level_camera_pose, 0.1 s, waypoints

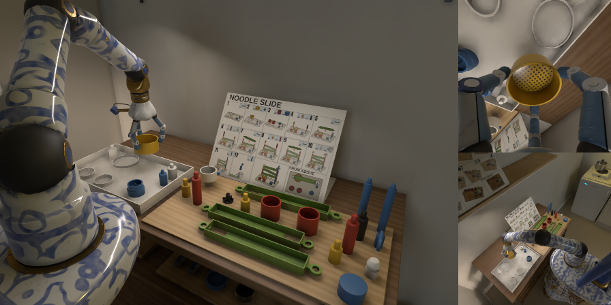R -297 434 980, -2 100 8, 39 -6 92, 83, tips 0 -52 146, 43 24 146, -41 23 146. Base. Camera 554, 0 44 90, 100 0 0
R426608495498600508539494592083t500500500i500500500m500500500 B500500500

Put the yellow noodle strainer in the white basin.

R403620504496600508551495586068t500515499i478488496m521491496
